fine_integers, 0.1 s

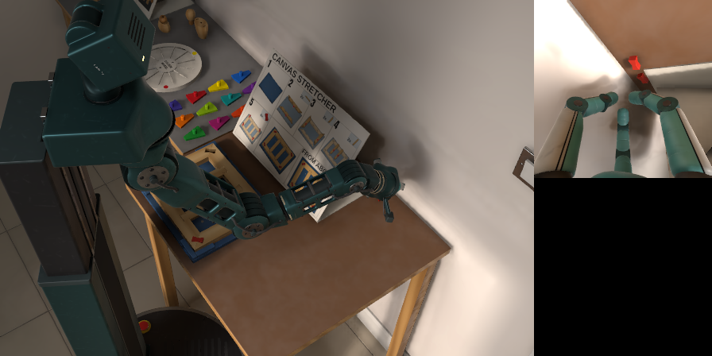R 648 245 107, 26 65 -71, -91 41 4, 20, tips 0 -17 152, 16 9 152, -16 9 152. Base. Camera 244 -859 1457, 5 64 -76, 100 -8 0
64812,24537,10663,-13124,20642,5875,1965,0,-1738,15199,1612,931,15212,-1592,919,15189,0,0,0

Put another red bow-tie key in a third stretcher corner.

66254,26720,7903,-14670,19806,6576,956,0,-1517,15088,1249,723,15101,-1216,662,14992,-1,-3,-1
